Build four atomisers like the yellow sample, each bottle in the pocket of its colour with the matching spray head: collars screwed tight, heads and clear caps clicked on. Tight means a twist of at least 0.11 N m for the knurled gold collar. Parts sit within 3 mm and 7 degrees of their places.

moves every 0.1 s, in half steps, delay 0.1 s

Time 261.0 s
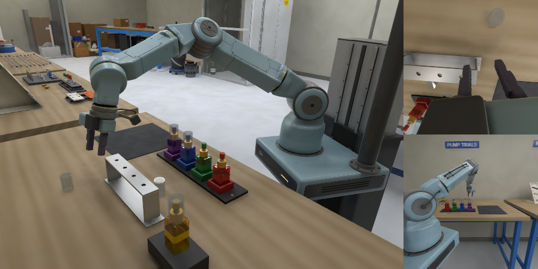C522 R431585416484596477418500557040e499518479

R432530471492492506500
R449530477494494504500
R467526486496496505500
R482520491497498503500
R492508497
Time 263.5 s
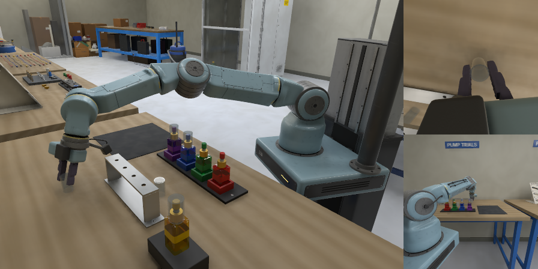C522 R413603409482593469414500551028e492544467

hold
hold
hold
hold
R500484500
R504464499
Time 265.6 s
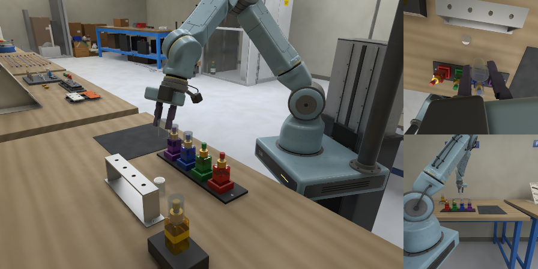C522 R480567422481593469414499551028e528485498

R604502518
R588512516
R569518514
R542520507
R520520503
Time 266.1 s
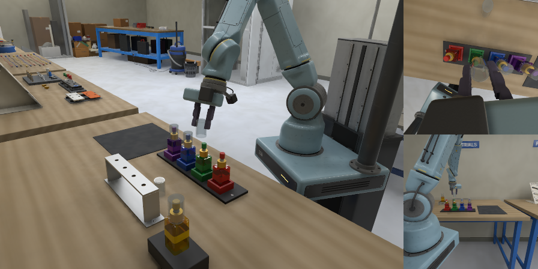C522 R504569427481593469414500551028e547473499

hold
R500504500
hold
hold
R498510499
R496522499
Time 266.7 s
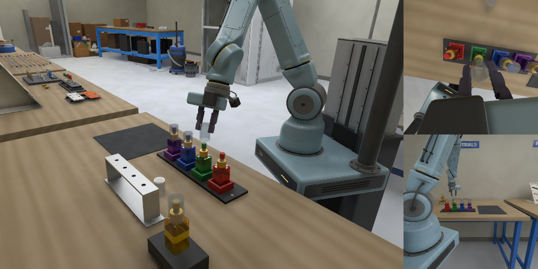C522 R505572427481593469414500551028e547473498

R496530499
R500532500
R502530501
R500526500
R500524500
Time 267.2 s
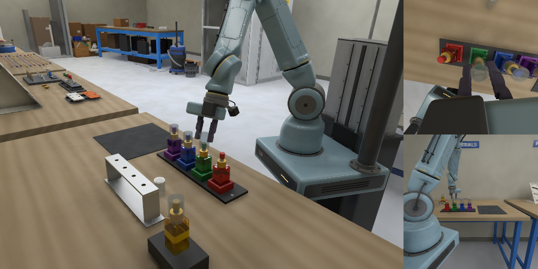C522 R505579427482593469414500551028e543475493

R500522500
R500518500
R500514500
R500512500
R500516500
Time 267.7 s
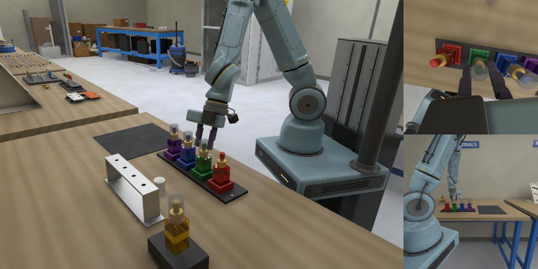C522 R505584427481593469414499551028e541475489

hold
hold
R500508500
R500500500
R500496500
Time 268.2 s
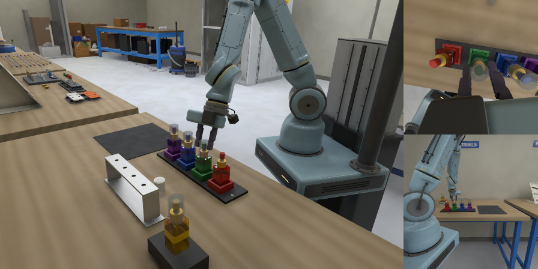C522 R505584427481593469414499551028e541475489

R500492500
R500492500
hold
hold
hold
R500504500
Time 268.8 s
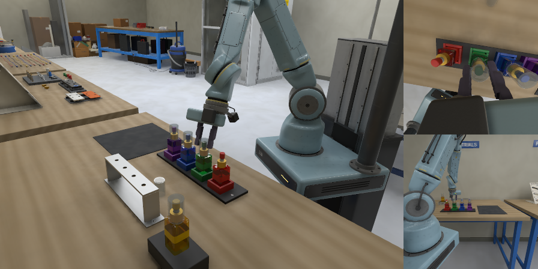C522 R505583427481593469414500551028e542475490

R500508500500500500512
hold
hold
hold
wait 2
R503488499e501500515
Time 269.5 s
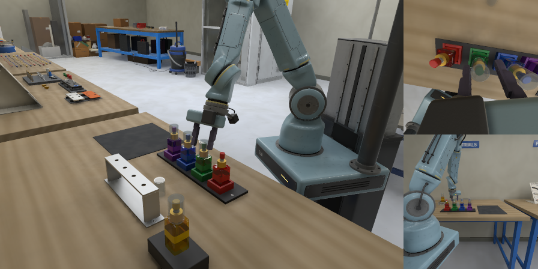C522 R505584427481593469414500551040e541475489

R503474497e506498524
R494464494501502498500e507498522
R480464484503504499500e498502512
R456484467506508496500e469516487
R437506452511512493500e438534459
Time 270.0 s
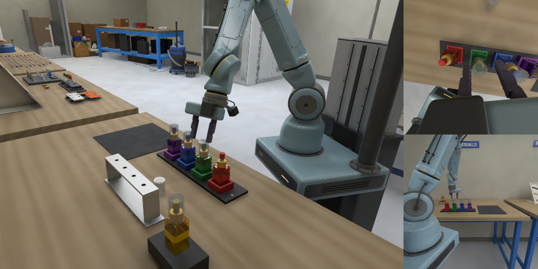C522 R503577425481594470415500552040e542475494

R427526444517516489500
R426536446520522486500
R429544449521526484500
R437548452521528482500
R451548464518524485500
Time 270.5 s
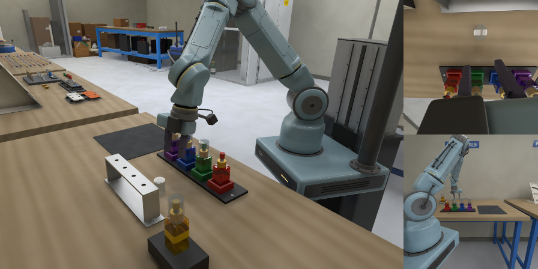C522 R484584411489599487425500566040e522489478

R465544473513518488500
R481532487507512492500
R491524495504508495500
R498512499503504499500
hold
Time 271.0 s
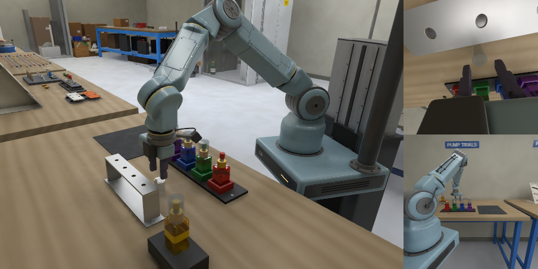C522 R476594405500600499436500577040e512501465

hold
hold
R499512502
R499524502501500498500
R499532502
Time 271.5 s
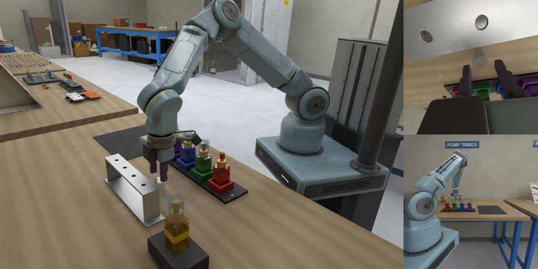C522 R476597405500600500437500577040e512502465

R497532501
R500526500
R500516500
hold
hold
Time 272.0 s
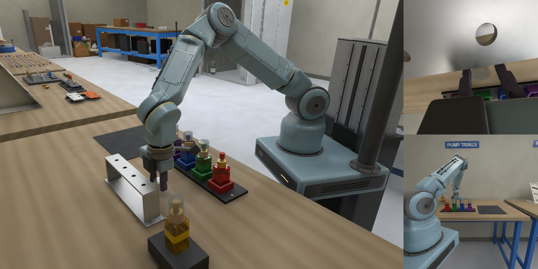C522 R476603405500600500437500577040e509506464

R500500500500500500481
hold
hold
hold
hold
